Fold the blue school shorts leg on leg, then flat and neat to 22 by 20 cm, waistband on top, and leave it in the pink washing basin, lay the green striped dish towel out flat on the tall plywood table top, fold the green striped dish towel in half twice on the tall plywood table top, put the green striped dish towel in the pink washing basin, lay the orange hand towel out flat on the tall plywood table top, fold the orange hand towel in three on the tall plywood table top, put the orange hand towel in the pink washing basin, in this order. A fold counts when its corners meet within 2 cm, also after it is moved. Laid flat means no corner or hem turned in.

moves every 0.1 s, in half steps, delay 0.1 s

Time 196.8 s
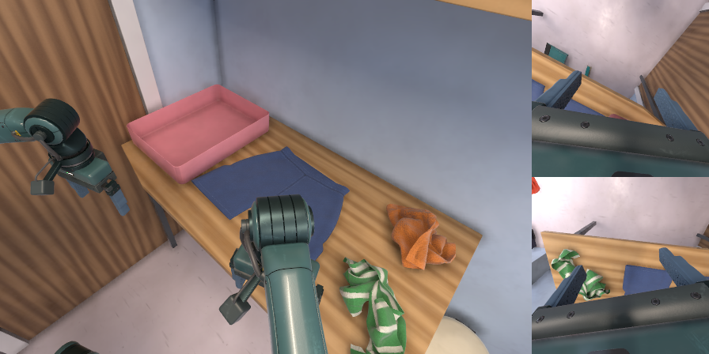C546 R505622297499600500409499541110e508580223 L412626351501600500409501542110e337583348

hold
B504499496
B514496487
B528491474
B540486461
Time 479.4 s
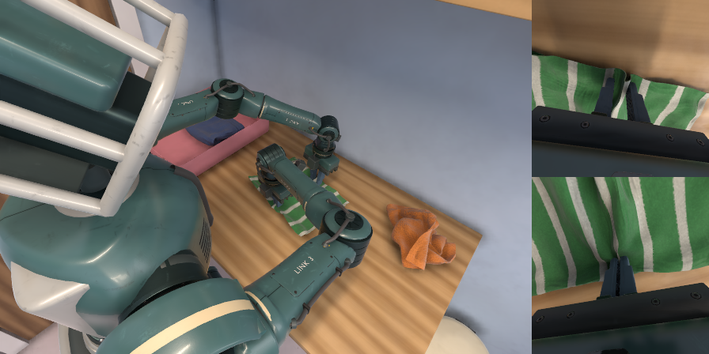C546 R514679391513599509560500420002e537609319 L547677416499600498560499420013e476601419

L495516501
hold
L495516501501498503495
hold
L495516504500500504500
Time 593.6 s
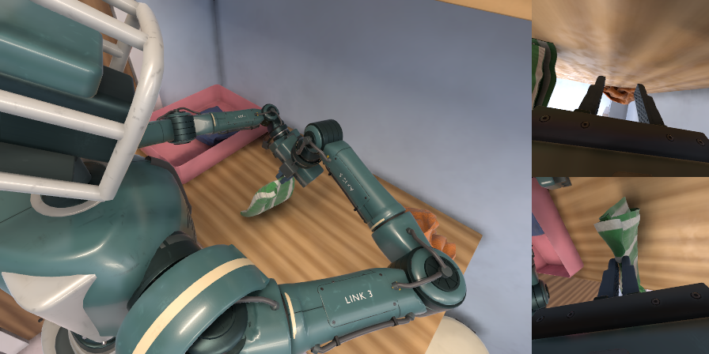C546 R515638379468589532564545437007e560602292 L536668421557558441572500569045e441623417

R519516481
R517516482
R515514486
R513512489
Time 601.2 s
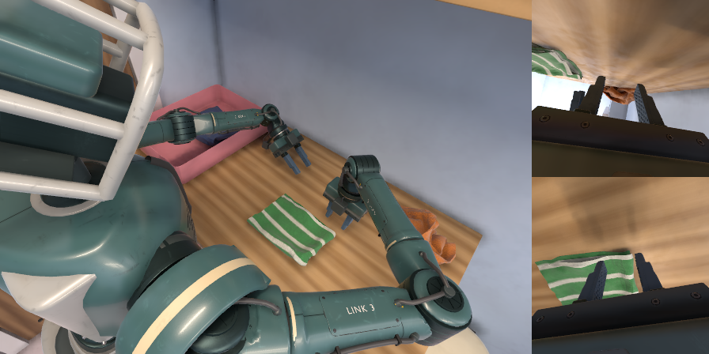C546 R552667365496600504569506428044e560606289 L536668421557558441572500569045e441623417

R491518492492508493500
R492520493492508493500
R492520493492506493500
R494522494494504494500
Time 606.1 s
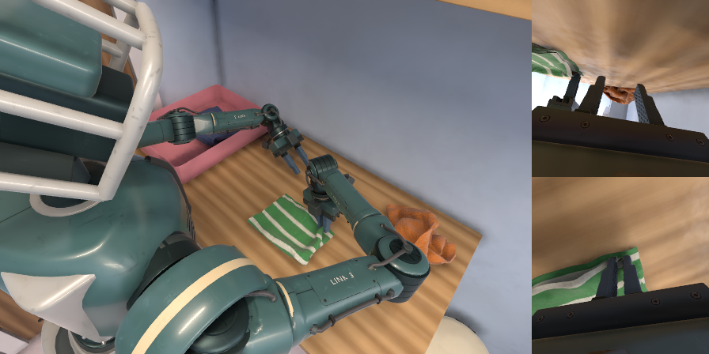C546 R546678367515597483562477425010e555610305 L536668421557558441572500569045e441623417

hold
R499494502
R497486501501498503500
R496472500504492505500
R495458497507488509500
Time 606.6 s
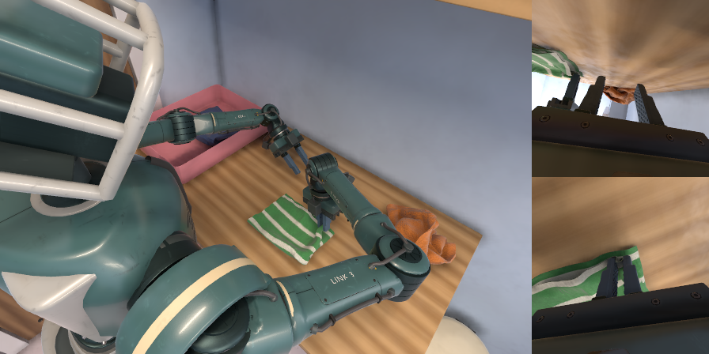C546 R546676367514598483563478426010e556609304 L536668421557558441572500569045e441623417

R494446494509482512500
R493442491511480513500
R490440489512478514500
R487438487511478513500
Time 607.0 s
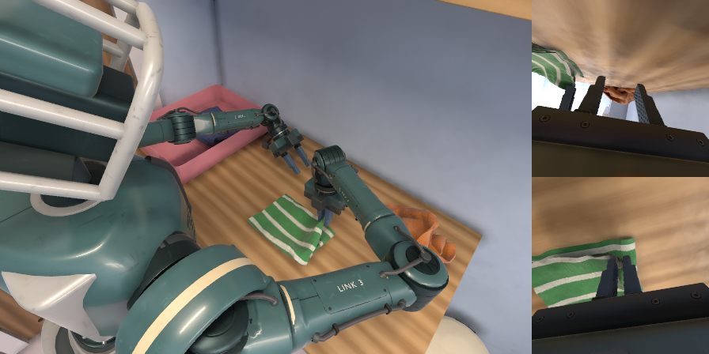C546 R544665366507599492574489433010e559604297 L536668421557558441572500569045e441623417

R487438487511476513500
R486438489512472512500
R487440490513468510500
R487440490511466509500
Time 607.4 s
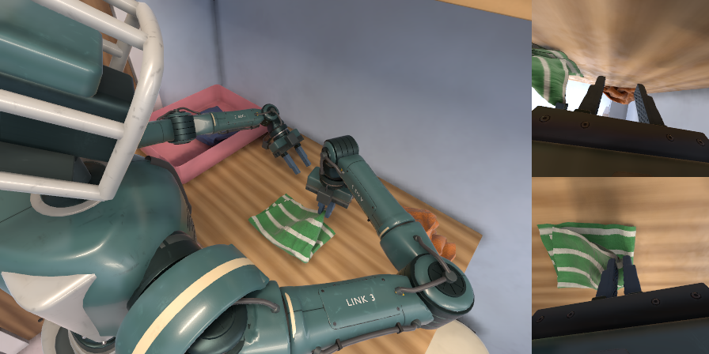C546 R542651364499600502586502449010e561600289 L536668421557558441572500569045e441623417

R487440487512464507500
R486440489512464507500
R486442489512464507500
R486442489512464507500
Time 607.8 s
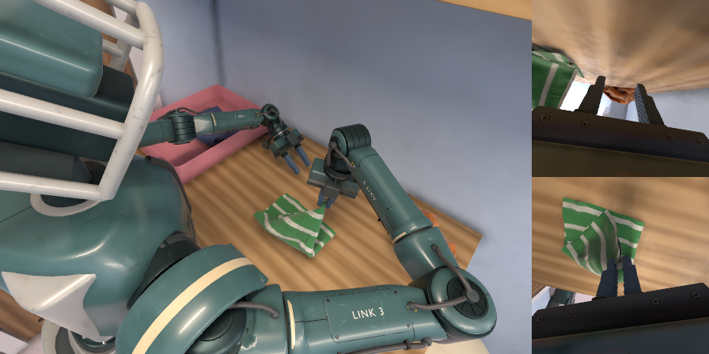C546 R539638361492599510596511473010e562596284 L536668421557558441572500569045e441623417

R487448487512466507500
R487454490510472506500
R491464492507478504500
R491476495505484503500
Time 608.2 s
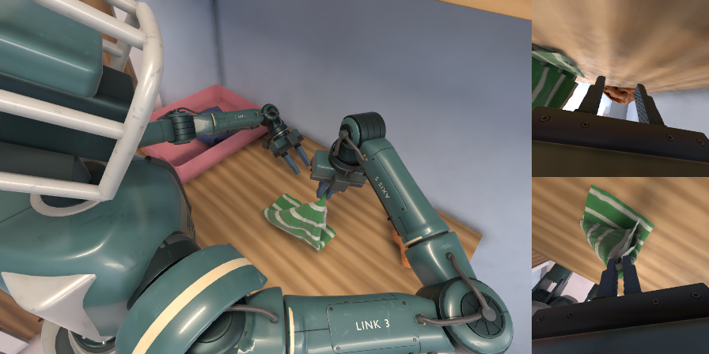C546 R536627359484597516599516497010e563594281 L536668421557558441572500569045e441623417

R497488498
hold
R500500500
hold
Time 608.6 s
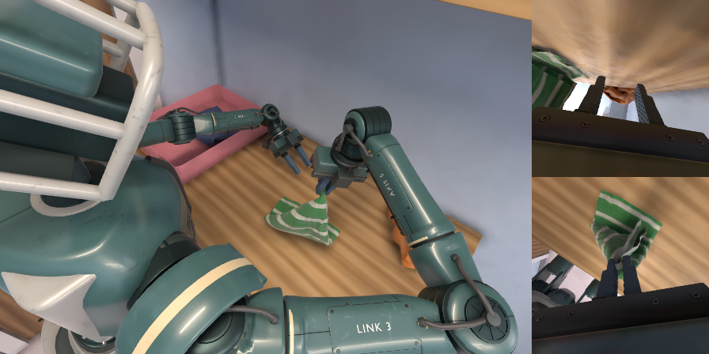C546 R535625359482597517598517502010e563593280 L536668421557558441572500569045e441623417

hold
hold
hold
hold
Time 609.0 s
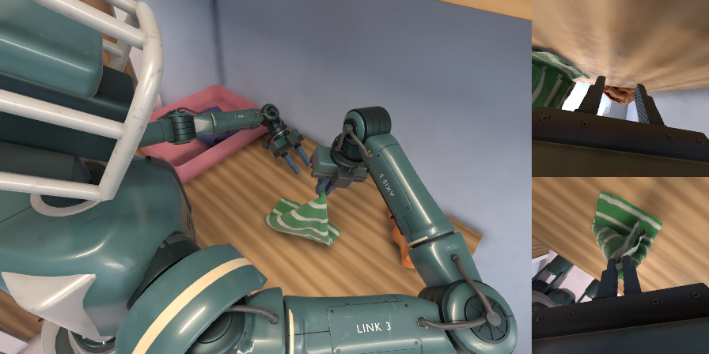C546 R535625359483597517598517502010e563593280 L536668421557558441572500569045e441623417

hold
hold
hold
hold
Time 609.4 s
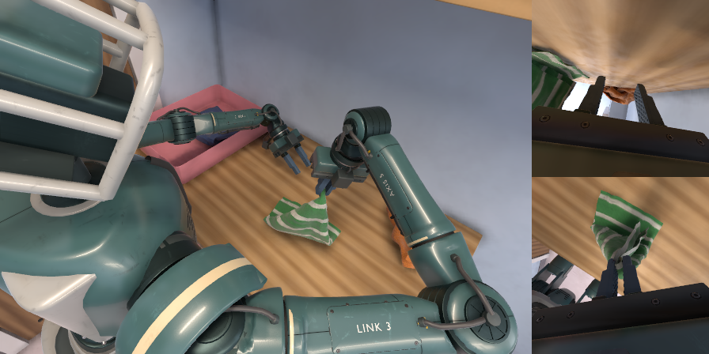C546 R535625359483597517598517502010e563593280 L536668421557558441572500569045e441623417

hold
hold
hold
hold
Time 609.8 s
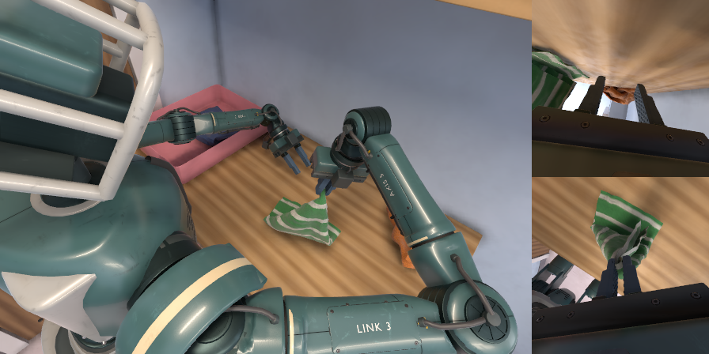C546 R535625359483597517598517502010e563593280 L536668421557558441572500569045e441623417

hold
hold
hold
R498492499502496501500 L496492500498500499503
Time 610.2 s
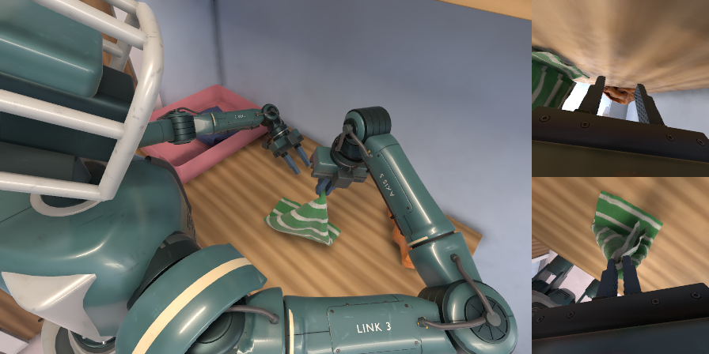C546 R535625359483597517598517502010e563593280 L536668421557558441572500569045e441623417

R495482497504490500500 L490482501497500498505
R493470496505486499500 L483472501496500495500
R490464494507482500500 L478464498494500494503
R487454495510476499500 L470454496491500492500
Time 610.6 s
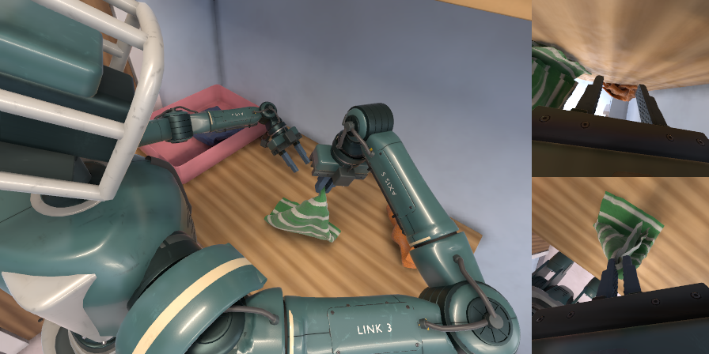C546 R534621358481596518598517510010e563592280 L534663422558555440572500569053e435623420

R485448493514470499500 L465448496489500491504
R484446492514468499500 L462446493489500491500
R485448491513468501500 L461448491489502491503
R485452493512468500500 L459452487490502489500
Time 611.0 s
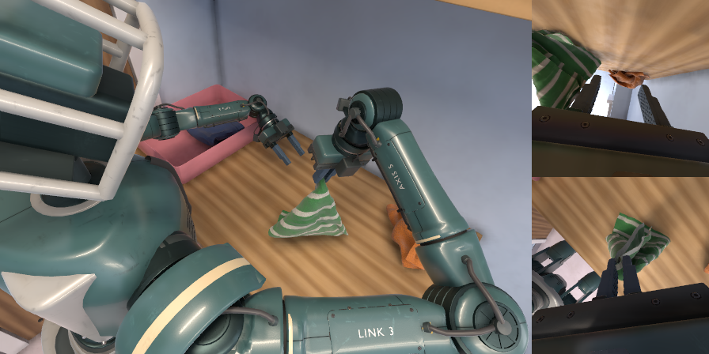C546 R531610357477594524594514532009e563589279 L526652420561547436572500569060e423624424

R487458495513468498500e500488496 L457456486490500489500
R485462493514470497500e500484493 L456460483491500492500
R486464492514472497500e499490497 L458460480491500492500
R488466493514472497500e499494502 L458462477491500492500
